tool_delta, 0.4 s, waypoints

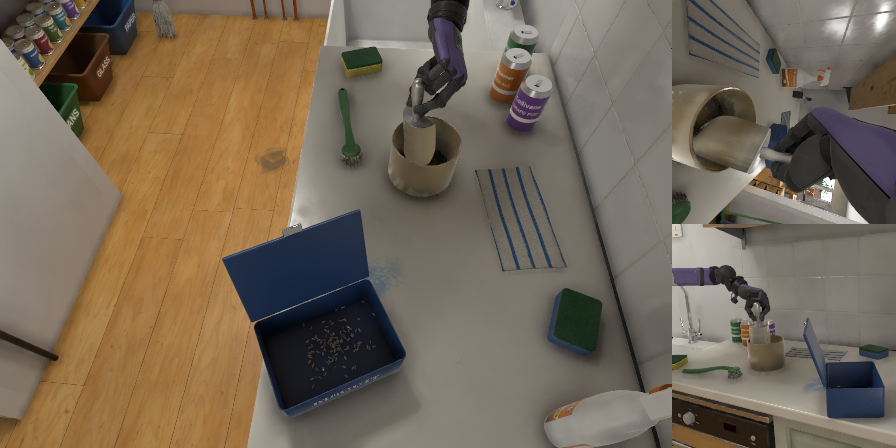R 134 522 575, -63 68 -38, 51 -1 -86, 10, tips 15 34 122, 23 59 122, 6 58 122, -8 29 64, -17 31 57. Base. Camera 710, -2 85 53, 100 3 0

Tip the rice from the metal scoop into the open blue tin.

R512501510499507500490t500521491i499491497m500492496r500500499l501500501 B500500500
